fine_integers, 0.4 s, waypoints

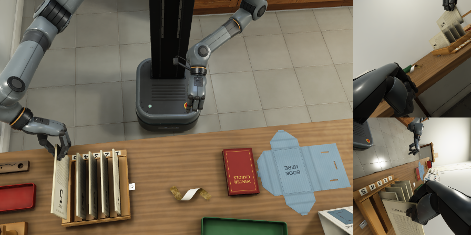R 710 -367 1080, 60 10 -79, -25 96 -7, 0, tips 18 37 123, 24 55 125, 6 51 125, -13 48 121. L 489 54 902, 50 -10 -86, -86 0 -51, 0, tips 23 -43 81, 23 -46 124, 6 -44 75, -13 -40 67. Base. Camera 1006 -71 1975, -41 6 -91, 3 100 5
70958,-36664,108025,-3481,24617,174,0,1771,3705,12283,2416,5452,12461,560,5144,12489,-1267,4819,12085,48866,5427,90204,-19268,19887,-6301,0,2331,-4296,8086,2342,-4639,12353,560,-4392,7504,-1311,-4038,6705,0,0,0

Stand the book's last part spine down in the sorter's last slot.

70648,-36651,103395,-3414,23920,60,0,2224,6924,10676,2217,3263,11365,560,3939,11793,-1272,4283,11813,48833,5455,90232,-19266,19883,-6310,0,2317,-4375,7994,2324,-4733,12376,560,-4364,7514,-1314,-3997,6727,2,0,3
